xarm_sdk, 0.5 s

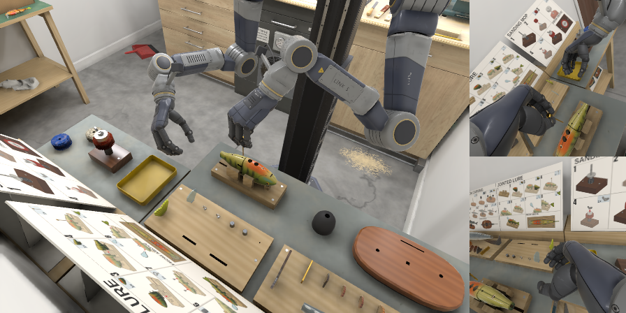R 482 -181 986, 0 75 -67, 100 0 0, 38, tips 15 20 124, 21 73 125, 4 73 125, -13 74 121, -28 76 110. L 430 -22 1061, 1 0 -100, -87 50 -1, 3, tips 16 -36 125, 21 -55 125, 3 -53 126, -12 -48 122, -28 -50 110. Base. Camera 878 237 1569, -56 -35 -75, -55 84 2
right.set_servo_cartesian([482.0, -181.0, 985.9, 180.0, -48.2, 89.9])
right.set_gripper_position(338)
right.move_thumb(14.8, 20.1, 124.2)
right.move_index(21.3, 73.0, 125.5)
right.move_middle(4.1, 73.4, 125.2)
right.move_ring(-12.6, 73.7, 121.5)
right.move_little(-28.0, 75.8, 109.7)
left.set_servo_cartesian([430.0, -21.6, 1061.4, -179.5, 0.3, -119.9])
left.set_gripper_position(25)
left.move_thumb(15.8, -36.4, 124.5)
left.move_index(21.3, -55.0, 125.5)
left.move_middle(3.4, -53.4, 126.0)
left.move_ring(-12.4, -48.1, 121.9)
left.move_little(-27.9, -50.5, 109.5)
base.move(0.0, 0.0, 0.0)

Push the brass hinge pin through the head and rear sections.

right.set_servo_cartesian([481.8, -180.9, 986.0, 180.0, -48.2, 89.9])
right.set_gripper_position(340)
right.move_thumb(14.8, 19.6, 124.2)
right.move_middle(3.8, 73.4, 125.3)
right.move_ring(-12.4, 72.9, 121.4)
right.move_little(-27.9, 75.9, 109.7)
left.set_servo_cartesian([416.7, -30.0, 1049.6, -180.1, -0.1, -120.4])
left.set_gripper_position(0)
left.move_thumb(15.8, -44.8, 121.6)
left.move_index(20.3, -51.9, 124.3)
left.move_middle(4.4, -47.4, 123.0)
left.move_little(-27.8, -50.4, 109.5)
base.move(-0.2, -0.2, 0.0)
